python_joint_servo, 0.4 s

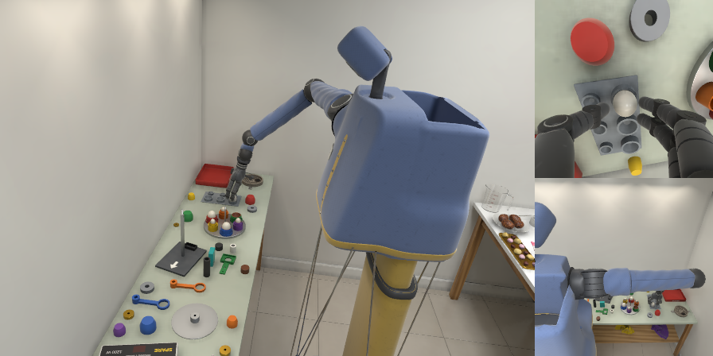R joints 53 85 -95 90 -35 -1 20, 534 -779 834, 22 5 -97, 27 96 11, 46, tips 0 -35 176, 15 33 178, -15 33 178. Torso joints 922. Base. Camera 406 1218 1979, -3 -89 -46, -100 -1 8
arm.servo_j([0.931, 1.486, -1.665, 1.573, -0.609, -0.022, 0.344])
arm.gripper.move(0.046)
arm.move_thumb(0.000, -0.035, 0.176)
arm.move_index(0.015, 0.033, 0.178)
arm.move_middle(-0.015, 0.033, 0.178)
torso.move(0.922)
base.move(0.000, 0.000, 0.000)

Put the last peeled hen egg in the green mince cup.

arm.servo_j([0.931, 1.484, -1.665, 1.571, -0.608, -0.023, 0.345])
arm.gripper.move(0.042)
arm.move_thumb(0.000, -0.033, 0.176)
arm.move_index(0.015, 0.031, 0.177)
arm.move_middle(-0.015, 0.030, 0.177)
